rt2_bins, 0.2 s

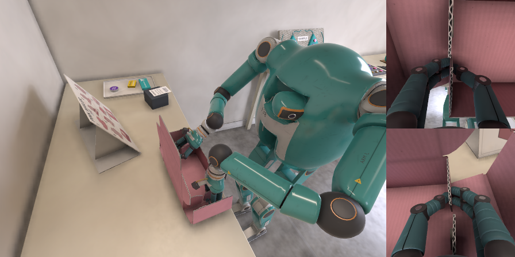R 502 -126 29, 78 2 -62, 0 -100 -2, 0, tips 0 -7 145, 12 7 146, -12 8 146. L 443 107 22, 3 -1 -100, -2 -100 1, 0, tips 0 8 145, 12 -7 147, -12 -7 146. Base. Camera 677 429 699, -32 -68 -66, -92 38 4

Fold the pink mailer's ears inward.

0 128 128 128 128 128 128 255 128 128 128 128 128 128 128 128 128 129 128 132 128 128 128 255 128 136 131 128 119 132 128 120 130 128 128 128
